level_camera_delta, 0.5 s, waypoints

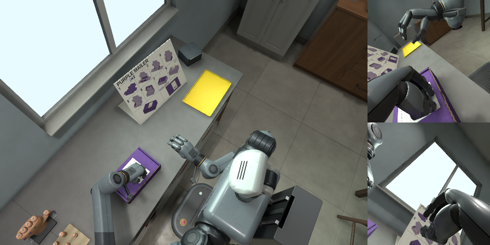R 12 1054 395, -67 51 54, -40 -86 31, 17, tips 17 30 123, 25 64 125, 6 64 124, -14 64 121. L -140 1142 252, 6 100 -6, -60 -1 -80, 10, tips 17 -33 123, 25 -60 125, 6 -60 124, -14 -61 121. Camera 1232, 6 90 44, 100 -6 0

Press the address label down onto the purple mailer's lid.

R500500500500500500501t500500500i500500500m500500500r500500500 L499506500500500500501t500500501i500500500m500499501r500500500
